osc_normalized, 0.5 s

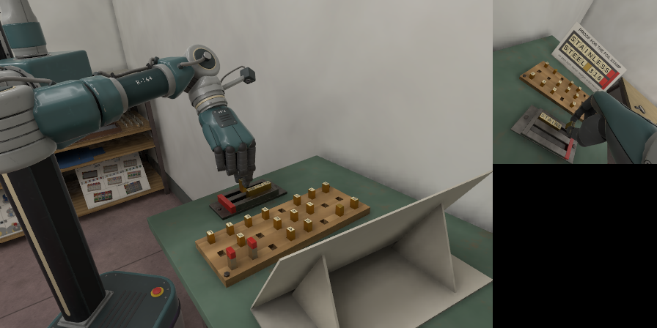R 581 -148 65, 1 0 -100, 70 -71 1, 0, tips 15 36 125, 16 58 125, 7 44 67, -10 41 59, -22 40 53. Camera 738 -672 353, -24 87 -43, 97 23 -9

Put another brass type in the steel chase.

[-0.010, 0.015, -0.065, 0.012, -0.006, -0.002, 0.99, 0.000, 0.000, 0.000, 0.000, 0.000, 0.000, 0.000, 0.000, 0.000, 0.000, 0.000, 0.000, 0.000, 0.000, 0.000]
